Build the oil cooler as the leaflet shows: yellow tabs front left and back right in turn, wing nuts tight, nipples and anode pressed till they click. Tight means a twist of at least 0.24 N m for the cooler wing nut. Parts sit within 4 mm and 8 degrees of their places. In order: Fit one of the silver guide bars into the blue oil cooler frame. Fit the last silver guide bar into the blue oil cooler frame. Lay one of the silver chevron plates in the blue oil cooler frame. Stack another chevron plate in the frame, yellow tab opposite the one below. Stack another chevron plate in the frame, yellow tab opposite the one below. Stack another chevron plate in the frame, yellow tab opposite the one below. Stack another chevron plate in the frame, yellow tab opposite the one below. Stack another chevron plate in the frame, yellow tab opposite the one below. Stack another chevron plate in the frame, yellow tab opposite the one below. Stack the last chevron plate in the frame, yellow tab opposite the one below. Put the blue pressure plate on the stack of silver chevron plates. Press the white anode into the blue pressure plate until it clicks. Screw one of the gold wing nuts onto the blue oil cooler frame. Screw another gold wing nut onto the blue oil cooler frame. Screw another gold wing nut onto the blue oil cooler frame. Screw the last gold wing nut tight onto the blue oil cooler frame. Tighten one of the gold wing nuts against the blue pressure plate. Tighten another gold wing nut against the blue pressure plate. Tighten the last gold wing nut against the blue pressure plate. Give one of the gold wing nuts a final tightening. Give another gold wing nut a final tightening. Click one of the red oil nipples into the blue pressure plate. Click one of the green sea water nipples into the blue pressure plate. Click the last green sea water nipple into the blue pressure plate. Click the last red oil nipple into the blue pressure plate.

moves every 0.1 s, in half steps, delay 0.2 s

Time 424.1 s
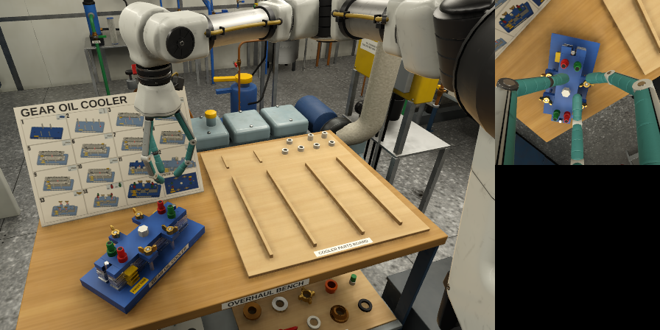C534 R458607404498600499565501424029t500479700i518510699m482510700e544534442

R532486479
hold
hold
R502498499
hold
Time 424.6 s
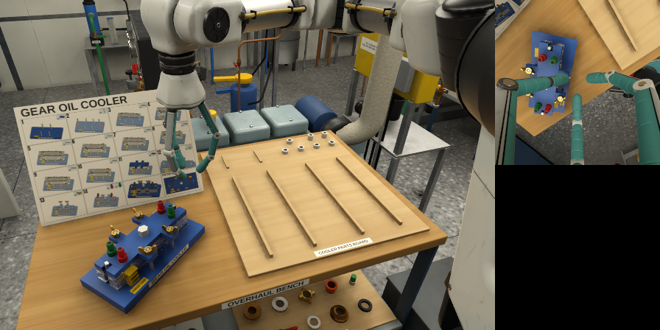C534 R471600397499600500565501424029t500479700i519511699m482510700e550531443

hold
hold
hold
hold
hold
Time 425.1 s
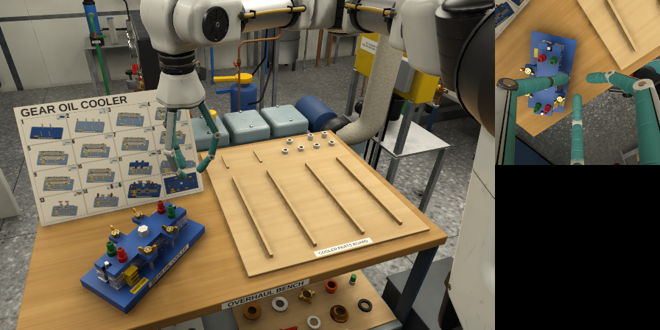C534 R471600397500600500565500424029t500479700i519511699m482510700e550531443

hold
hold
hold
hold
hold
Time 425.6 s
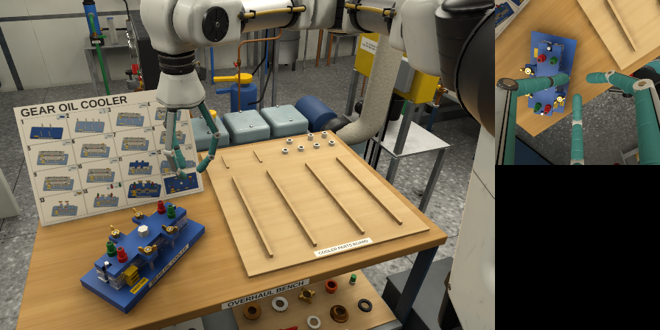C534 R471600397500600500565500424029t500479700i519511699m482510700e550531443

done
